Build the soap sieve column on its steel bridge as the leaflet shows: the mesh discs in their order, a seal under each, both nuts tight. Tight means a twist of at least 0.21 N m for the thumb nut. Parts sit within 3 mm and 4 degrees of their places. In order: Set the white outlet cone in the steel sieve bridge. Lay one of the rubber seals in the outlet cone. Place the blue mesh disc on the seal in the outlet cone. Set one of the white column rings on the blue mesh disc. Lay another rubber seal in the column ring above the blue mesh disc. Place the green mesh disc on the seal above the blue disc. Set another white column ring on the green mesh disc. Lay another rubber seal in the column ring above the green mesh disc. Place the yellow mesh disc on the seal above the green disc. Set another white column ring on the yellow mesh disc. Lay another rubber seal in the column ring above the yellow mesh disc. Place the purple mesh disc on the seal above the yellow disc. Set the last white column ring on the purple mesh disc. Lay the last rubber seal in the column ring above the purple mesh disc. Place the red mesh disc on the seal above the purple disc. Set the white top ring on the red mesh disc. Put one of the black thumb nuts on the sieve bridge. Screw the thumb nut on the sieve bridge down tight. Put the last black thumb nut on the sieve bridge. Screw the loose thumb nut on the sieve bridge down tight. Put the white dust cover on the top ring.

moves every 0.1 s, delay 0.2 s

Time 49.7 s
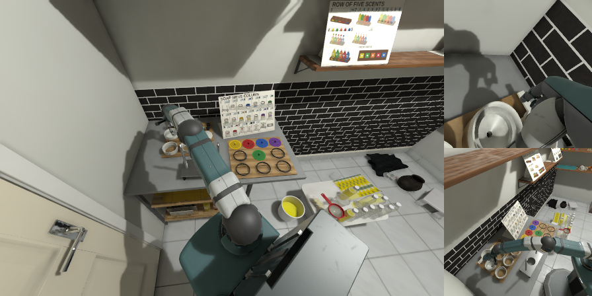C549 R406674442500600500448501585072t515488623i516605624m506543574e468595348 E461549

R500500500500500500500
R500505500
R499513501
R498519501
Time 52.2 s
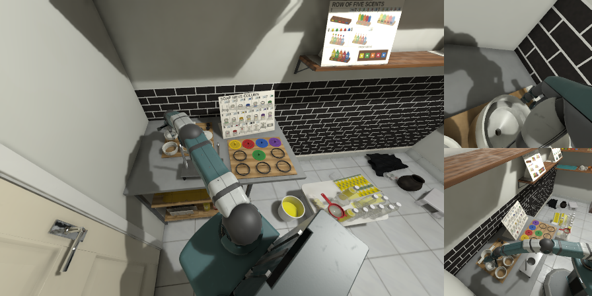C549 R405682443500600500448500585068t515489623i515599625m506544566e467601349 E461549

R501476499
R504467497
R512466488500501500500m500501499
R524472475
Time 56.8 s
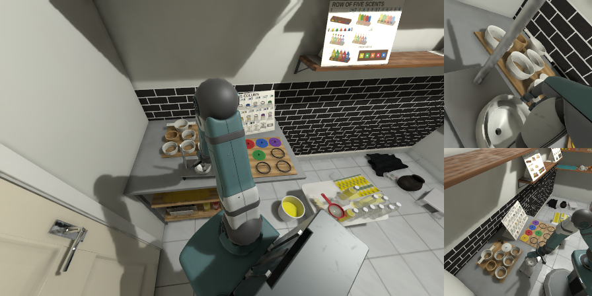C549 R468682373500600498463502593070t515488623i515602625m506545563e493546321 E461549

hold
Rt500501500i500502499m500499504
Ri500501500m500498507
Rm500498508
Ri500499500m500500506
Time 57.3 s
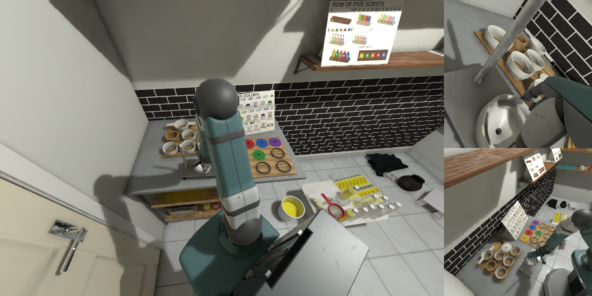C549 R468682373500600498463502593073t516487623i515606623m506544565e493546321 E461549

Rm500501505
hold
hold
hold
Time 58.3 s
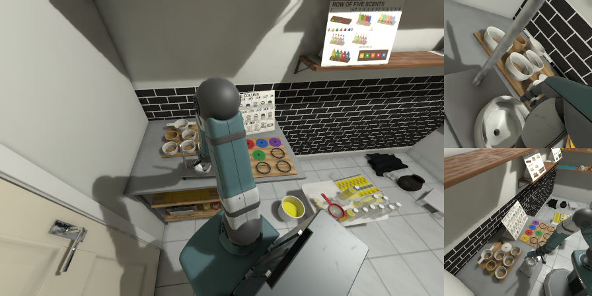C549 R468679373500600498463502593072t515487623i515606623m506544574e494545319 E461549

R500489501
hold
hold
hold
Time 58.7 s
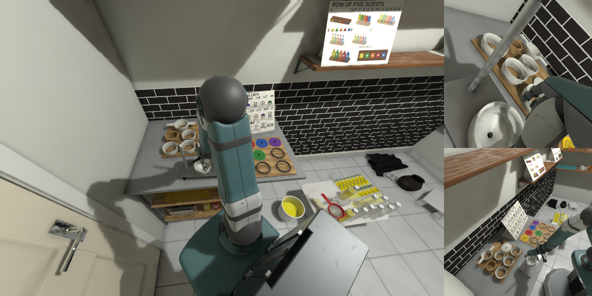C549 R468673373500600498463502593072t515487623i515606623m506544574e497541313 E461549

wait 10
R499490505499500500500t500507502i500494502
R498482513497501499500t500517501i500481497
R501481527494503498500t500517498i500482496
R506486540491505497500t500513495i500485490
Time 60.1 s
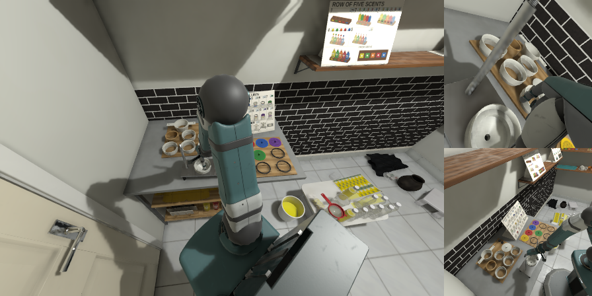C549 R468670375500600497463503593068t515490623i515603624m506544574e497541311 E461549

R518493545491507497500t500510489i501488485
R532500544493510498500t501511485i501489488
R542507536497511499500t501513487i501490493
R548513529500511499500t501513492i501491498
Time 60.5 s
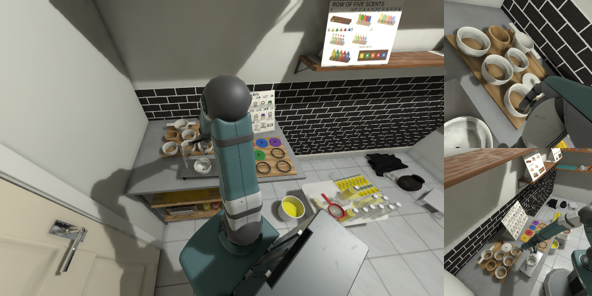C549 R473666390504599485472516595037t516509617i516579612m506544574e499542315 E461549

R550517523502511500500t500510497i501488500
R552519520503512500500t501511499i501495500
R553520516504511500500t501507500i501495500
R554520514504511500500t501505500i501497500
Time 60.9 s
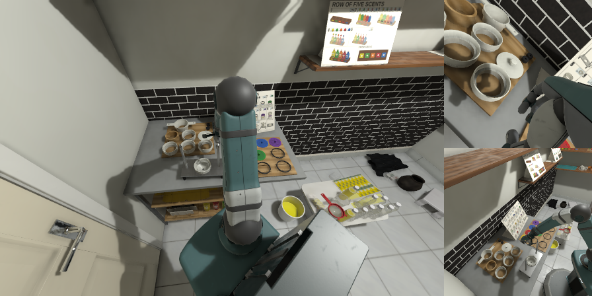C549 R492672403501599483489517598017t517524607i517567608m506544574e504547325 E461549

R554520512504511500500t500499500i500499500
R553519511504510499500t499497499i500496499m500500499
R550519509504509499500t499500500i500499500m500500501
R543519506503508499500t500501499i500498499m500500501
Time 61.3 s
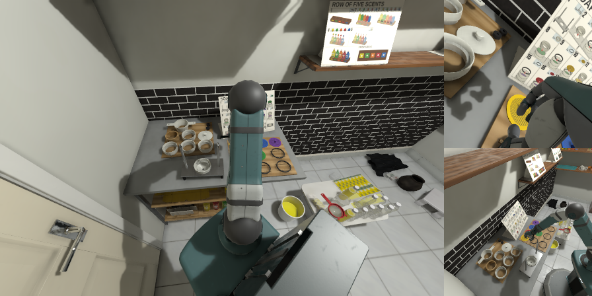C549 R513680409499599488506512599010t518529607i518564608m506544574e512553333 E461549

R529518502502506499500t501505498i501496498m500500498
R516516501t501501500i500499500m500501500
R507510500501501499500t500503499i500497499m500500499
Rt500500501i499503501m500500502
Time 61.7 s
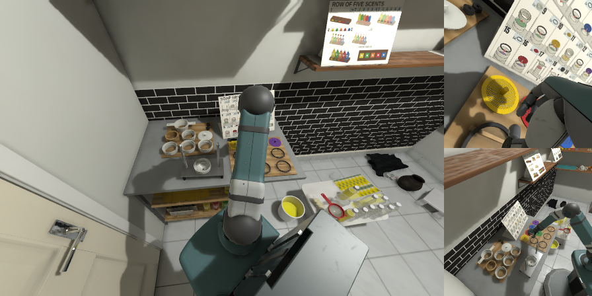C549 R528688411498600491516509598007t517530605i518561606m506543573e520559339 E461549

R501500499t500500501
Rm500500501
R500502500i500501501
R500509500
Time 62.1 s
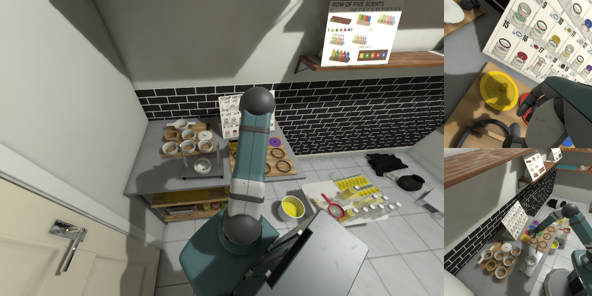C549 R529690412499600492516508598007t518531606i518563607m506544574e521561340 E461549

R499517500
R499520500
R499518500
R500510500
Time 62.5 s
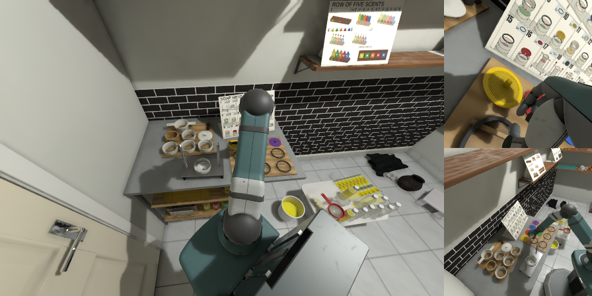C549 R529695411499600492516508598007t518531606i518563608m506544574e522563342 E461549

hold
hold
Rt500505500i501495500
hold
Ri501495500
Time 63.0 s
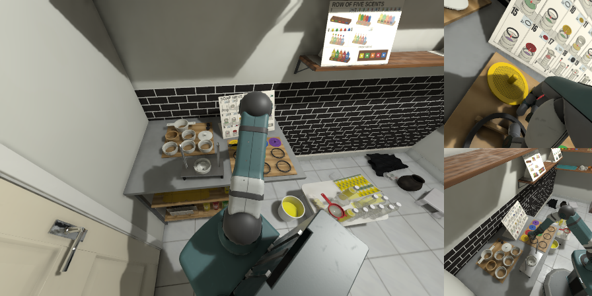C549 R529698412499600492516508598007t518531606i518563608m506544574e522566345 E461549

Ri500495500
Ri500495500
Rt500496501i500495500
Rt500497500i500499499
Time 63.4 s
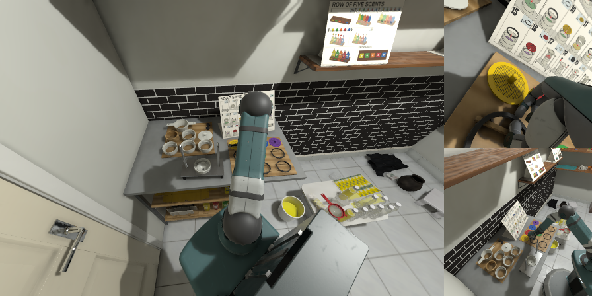C549 R529698411499600492516508598000t518536606i519558608m506544574e522566345 E461549

R500500500500500500500t500501499i500497498m500500499
Rt500506497i501494496m500500497
Ri501495498
Ri501496498m500500497
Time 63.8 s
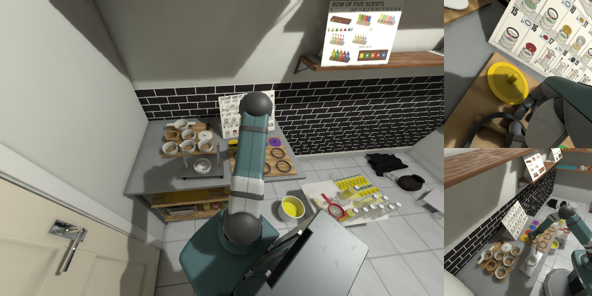C549 R529698411499600492516508598000t518534606i519554607m506544574e522566345 E461549

Rt501505498i501496498m500500497
Rm500500497
Ri501495498m500500497
Rt501505498m500500497
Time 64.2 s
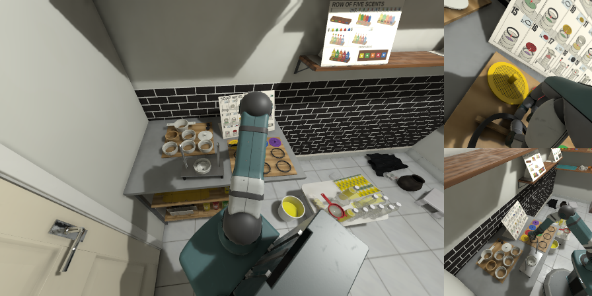C549 R529698411499600492516508598000t518537605i519552607m506544570e522566345 E461549

R499494500m500500497
R497484499t501506498i500494497m500500497
R487476499500497500500m500500497
R472473498501494500500t501507498
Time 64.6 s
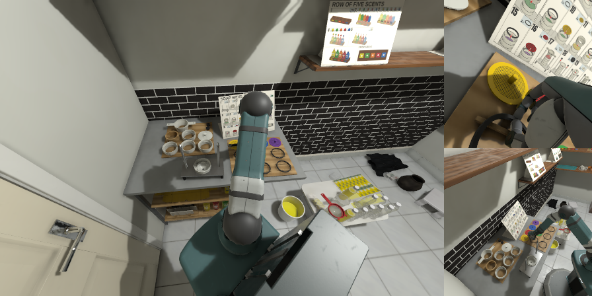C549 R529697411499600492516508598000t518537605i520552607m506544567e522566344 E461549

R460474497500492500500t501507497i501494496m500501498
R453474495499491500500
R450476494499490500500i502493495
R448477492499489500500
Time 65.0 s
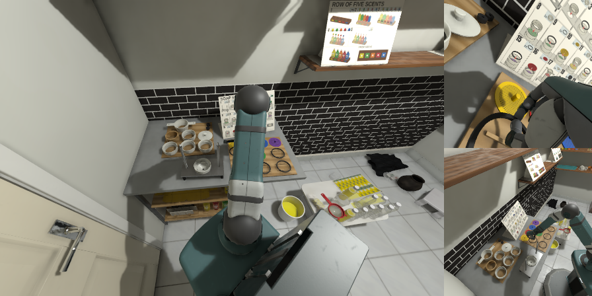C549 R519687411499600493509507599000t518537606i519552608m507544564e516558338 E461549

R447479490498489500500t501507497
R447480489498489500500
R447481486498489500500
R448483482499489501500
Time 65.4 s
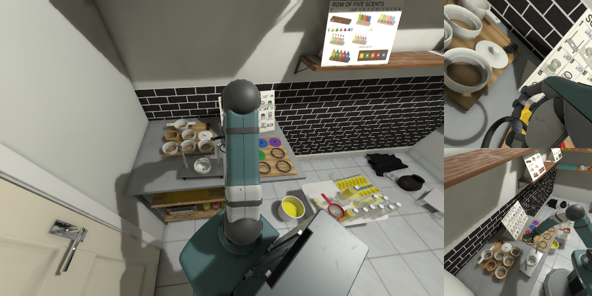C549 R498677407501600491493509599000t517537606i524551607m507545563e507551331 E461549

R450486475501489501500
R453491467503489501500
R462500462505490502500t503507497i497493496
R473510462507492503500
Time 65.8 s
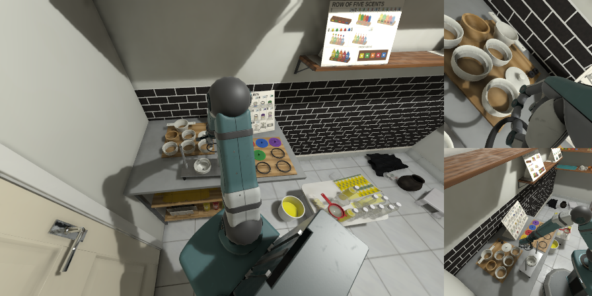C549 R477669399502600491476509597000t517538606i524551607m507545563e500546323 E461549

R483517469506495503500
R491518481504497502500
R495515492502499501500
R498508497
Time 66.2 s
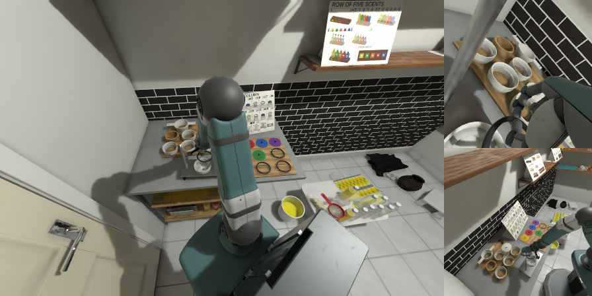C549 R465672385500600500464500593000t518538606i523551608m507545563e495544318 E461549

hold
hold
R499499500500500500500
Rt504507497i498492495
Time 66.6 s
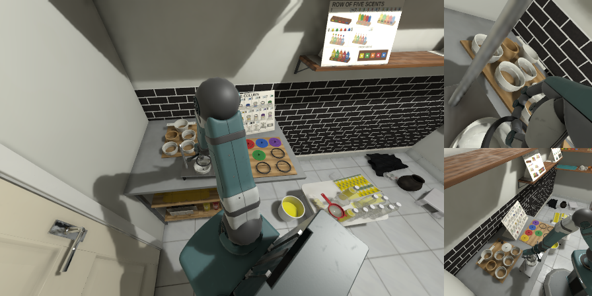C549 R464676383499600502463498593000t518538606i523551608m507545563e494546320 E461549

R500500500
R500500500
Rt502508496i501494496
hold
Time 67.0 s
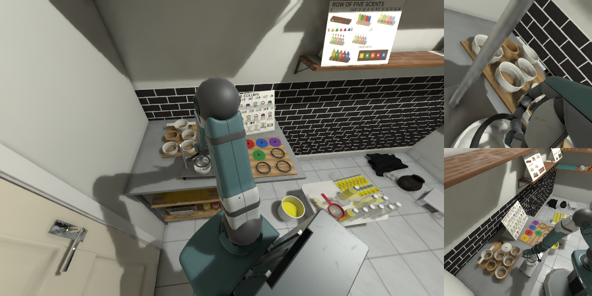C549 R464676383499600502463498593000t519537606i520552608m507545563e494545320 E461549

hold
R501499500503500501500
R502499500505499501500
R502500500506499501500
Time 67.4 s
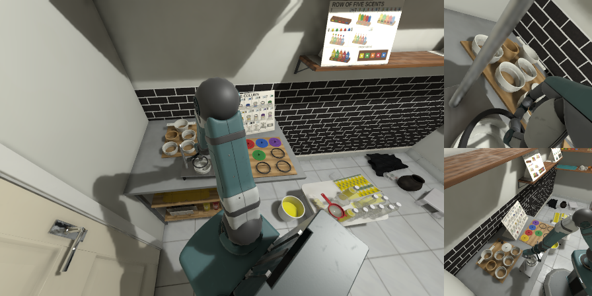C549 R464676383499600502463498593000t520537606i520552608m507545563e494545320 E461549

R502500501506499501500
R502500500506499501500
R502500500506499501500
R503500500506499501500
